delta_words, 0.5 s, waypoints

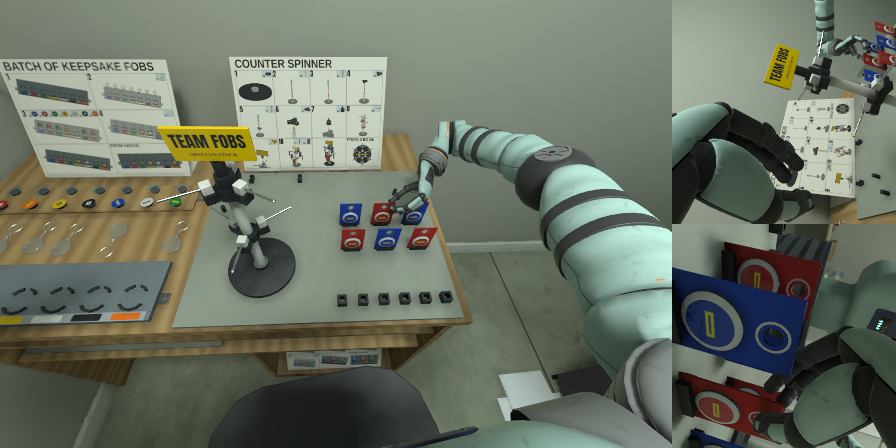R 146 464 417, -81 58 -12, 7 -11 -99, 14, tips 13 26 105, 21 53 105, 5 53 106. L -412 239 150, 10 80 59, -78 43 -45, 14, tips 12 -26 105, 20 -53 106, 6 -53 105. Base. Head -10 48. Camera 550, 1 79 61, 100 -2 0

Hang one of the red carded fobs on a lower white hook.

R left 1 down 1 tipaway 0 close 10t500505500i499496500m500494499 L right 0t500500500i500500500m500500500 B500500500
